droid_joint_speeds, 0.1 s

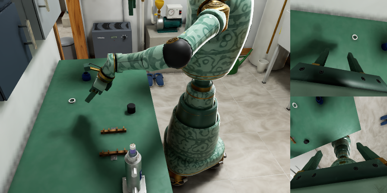R joints 127 16 -100 96 -93 105 -137, 411 -23 379, 0 0 -100, 0 -100 0, 110. L joints 90 64 -110 100 62 -46 70, 563 372 122, 60 -2 -80, -1 -100 1, 58. Torso joints 372. Base. Camera 269 1161 732, 5 -79 -61, -100 -7 0

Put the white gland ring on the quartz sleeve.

[0.00, 0.00, 0.00, 0.00, 0.00, 0.00, 0.00, 0.00, -0.33, -0.79, 0.17, -0.54, -0.27, -0.11, 0.58, 0.47, 0.000, 0.000, 0.000, 0.00]
